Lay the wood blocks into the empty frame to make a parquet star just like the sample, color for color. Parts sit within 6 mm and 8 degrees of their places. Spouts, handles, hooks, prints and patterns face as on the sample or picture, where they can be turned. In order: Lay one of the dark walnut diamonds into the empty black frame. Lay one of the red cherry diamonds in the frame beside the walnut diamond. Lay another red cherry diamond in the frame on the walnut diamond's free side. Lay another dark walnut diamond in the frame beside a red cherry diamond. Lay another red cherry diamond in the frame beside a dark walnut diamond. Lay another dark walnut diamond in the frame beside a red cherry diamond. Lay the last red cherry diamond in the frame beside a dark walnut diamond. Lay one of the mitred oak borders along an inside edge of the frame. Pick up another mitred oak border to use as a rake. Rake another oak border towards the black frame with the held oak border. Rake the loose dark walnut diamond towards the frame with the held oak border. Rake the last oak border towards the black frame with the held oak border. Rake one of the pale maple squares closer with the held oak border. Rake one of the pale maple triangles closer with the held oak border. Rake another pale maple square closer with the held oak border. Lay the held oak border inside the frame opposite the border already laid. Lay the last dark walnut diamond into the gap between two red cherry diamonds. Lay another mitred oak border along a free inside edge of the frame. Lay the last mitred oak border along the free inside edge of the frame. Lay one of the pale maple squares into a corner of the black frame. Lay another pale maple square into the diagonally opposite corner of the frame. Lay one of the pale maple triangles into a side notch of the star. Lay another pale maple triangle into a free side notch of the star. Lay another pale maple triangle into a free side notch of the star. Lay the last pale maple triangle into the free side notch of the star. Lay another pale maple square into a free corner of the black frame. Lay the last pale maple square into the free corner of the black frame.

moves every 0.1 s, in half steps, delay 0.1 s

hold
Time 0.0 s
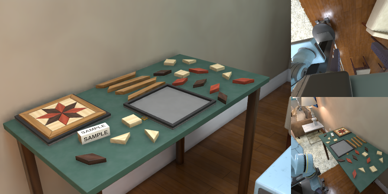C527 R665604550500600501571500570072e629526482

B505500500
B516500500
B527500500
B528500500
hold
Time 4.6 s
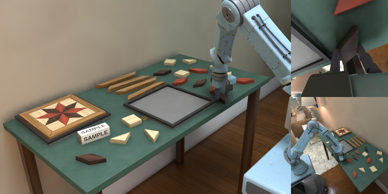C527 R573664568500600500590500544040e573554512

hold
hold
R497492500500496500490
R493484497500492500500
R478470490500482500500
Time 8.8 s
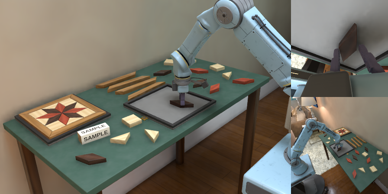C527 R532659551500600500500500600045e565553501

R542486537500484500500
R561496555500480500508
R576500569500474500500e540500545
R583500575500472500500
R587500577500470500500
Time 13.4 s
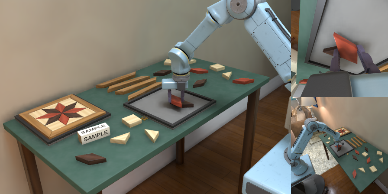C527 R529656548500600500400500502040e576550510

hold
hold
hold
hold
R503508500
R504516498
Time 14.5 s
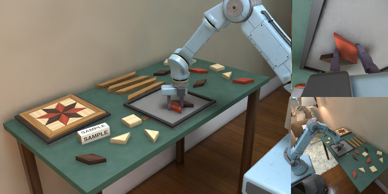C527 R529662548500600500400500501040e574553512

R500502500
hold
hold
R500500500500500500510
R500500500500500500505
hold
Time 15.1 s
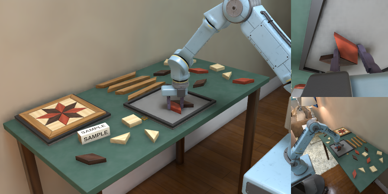C527 R529662548500600500400500501046e574553513

hold
R500498500
R500492500
R502484501
R505476507
R506470518501504498500
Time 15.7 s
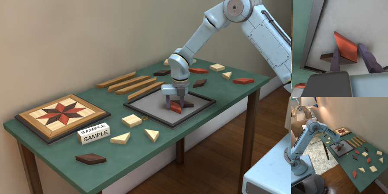C527 R529660548500600500400500501045e575552512

R507478539504508498500
R509490562505512497507
R515498584505518497500
R516500601508522496500
R517500609510524498500
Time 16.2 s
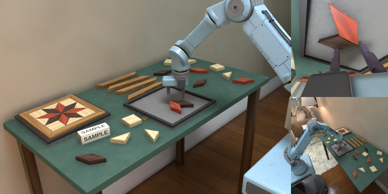C527 R532656561502600503401502511052e576554515

R518502612510524498500
R518502612510524498500
R516502611511524496500
R518500612513524497500
R517500609511522499500
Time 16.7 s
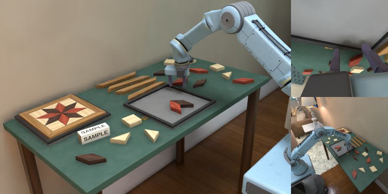C527 R537656595508599512407503536052e574571530

R516500598510520500500
R512502581508516499500
R509504556506512499500
R505506532504506501500
R503504515503502500500
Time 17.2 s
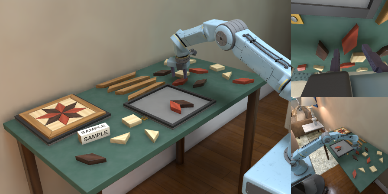C527 R541656615510598517413500550052e574585538

hold
hold
hold
R500506500
R500514500
R500524500
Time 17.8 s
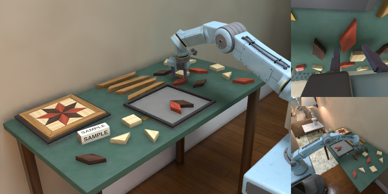C527 R541657617511598518414500550052e574587539

R499530502
R499526502
R500516500
R501508498
R500504500
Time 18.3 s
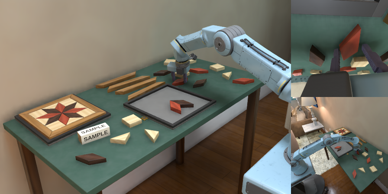C527 R541663617511598518414500550052e573590540

hold
R500500500500500500480
hold
hold
hold
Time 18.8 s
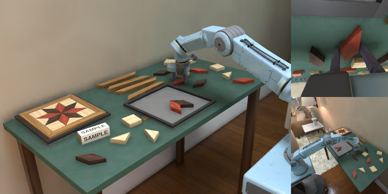C527 R541664617511598518414500550041e573590540

hold
hold
R500498500
R500492497
R499484489500502500500
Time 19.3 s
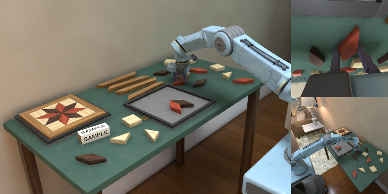C527 R541663617511598518414500550040e574589540

R497472472500504500500
R493464451500506500500e489438460
R492468424500510500500
R491480406500514500500
R490490397500516500500
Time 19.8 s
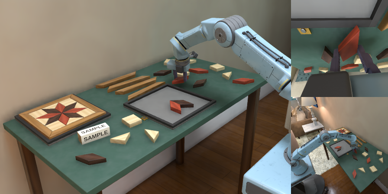C527 R539656604511598518417499556040e571572528

R488496390498516499500
R488498390498516499500
R490498394500514500500
R490500407500512500500
R492500424498512499500
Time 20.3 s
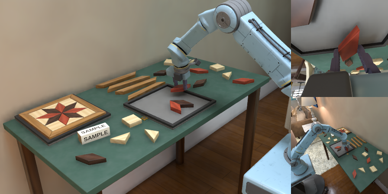C527 R537655577513598516425499566040e568559514

R494500447498508499500
R496498466500504500500
R500500484
hold
hold
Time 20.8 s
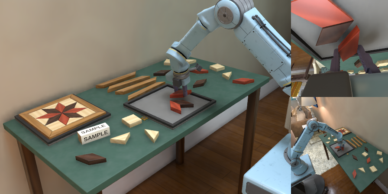C527 R535655564515598515430500571040e566555506

hold
R498504499500502500500
R498510499
R498516499
R500520497
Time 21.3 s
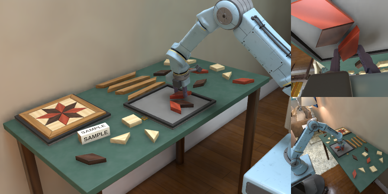C527 R535657564515598515430500572040e566555506

R500520497
R500518497
R500514497
R500508497
hold
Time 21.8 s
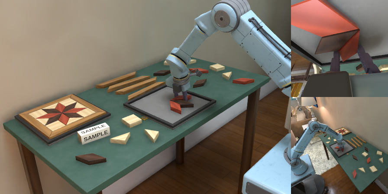C527 R535661563515598515430500572040e564558507

hold
R500500500500500500510
R500500500500500500505
hold
hold
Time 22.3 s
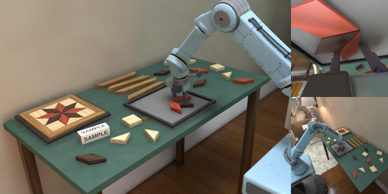C527 R535662563515598515430500572045e564558507

R500498500
R500490500
R502480501
R510474510499498502500e513488497
R518472525496494502500
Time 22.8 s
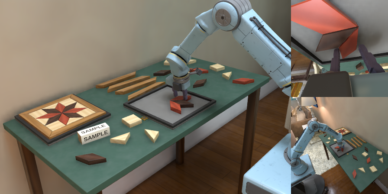C527 R536658564514598515430500571045e566556506

R531482551493488502500
R547492576492484504507
R557500595489482507500
R562500604488478508500
R567502611488478508500
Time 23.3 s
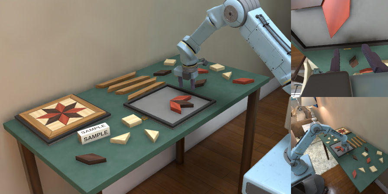C527 R549655585508599508419502559052e579559523

R565502607491478508500
R562502599491478508500
R552502585491482508500
R537508563495488506500
R522510536497492503500
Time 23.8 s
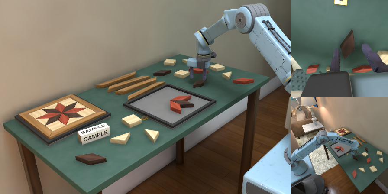C527 R564656609500600501410500544052e593572541

R509506515
hold
hold
hold
R500506500
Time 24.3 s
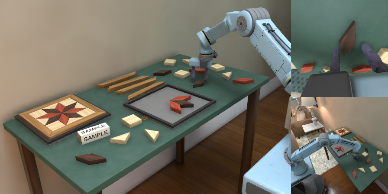C527 R565657611500600500410500543052e594574542

R500514500
R500524500
R498528499
R498526499e490510502
R500518500500500500480
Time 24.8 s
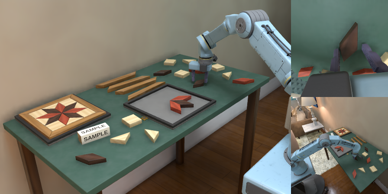C527 R565663611500600500410500543052e593576544

hold
hold
hold
R500500500
hold
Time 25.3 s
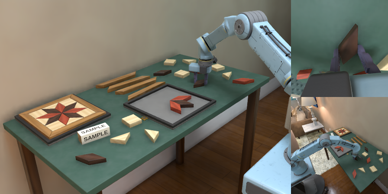C527 R565664611500600500410500543040e592577544

R498498499
R495490496500498500490
R489480488500496500500
R471470472500490500500
R452464454500484500500
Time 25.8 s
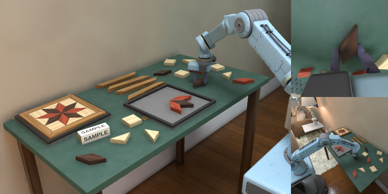C527 R563661609500600500409500540040e592575543

R433472433500478500500
R419486419500472500500
R412494411500470500500
R412496411500470500500
R419498419500474500500
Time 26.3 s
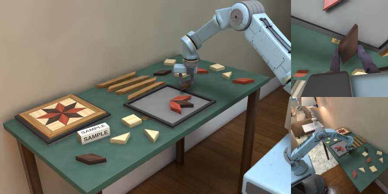C527 R543656589500600501402500517040e585565532

R432500432500478500500
R451500453500484500500
R470498471499490502500
R487500487
R495500496500498500500
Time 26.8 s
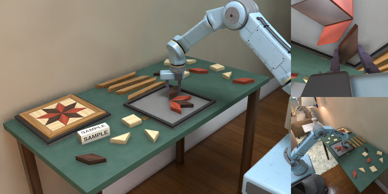C527 R529656575500600500400500501040e577563525

hold
hold
R503508500
R501516498
R501522498e487510500
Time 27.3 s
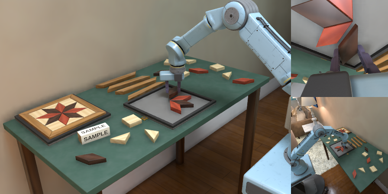C527 R529658575500600501400500501040e577563526

R501524498e487510500
R501520498e495508503
R503514500
hold
hold
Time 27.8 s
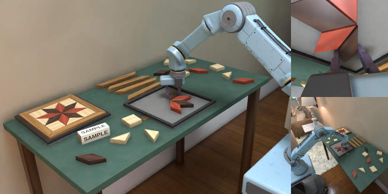C527 R529662575500600500400500501040e575565526

hold
R500500500501500498510
R500500500501500498505
hold
hold
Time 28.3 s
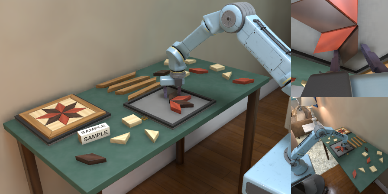C527 R529662575501600501400501501045e575565526

hold
hold
R500496500
R501488498
R503478500
R504472501
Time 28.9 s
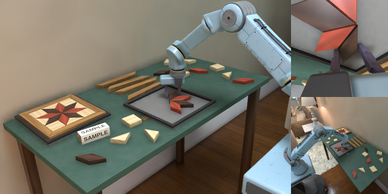C527 R529659575500600501400500501045e576564525

R515476507500504500500
R531486512500512500500
R555496521498522499500
R576498530500530500500
R594500540499538502507
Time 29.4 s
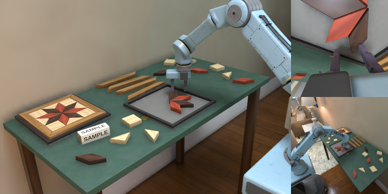C527 R538656578501600501401501513045e580560525

R603500542499542502500
R606502544500542500500
R609498544500544500500
R609498544500544500500
R610500545500544500500
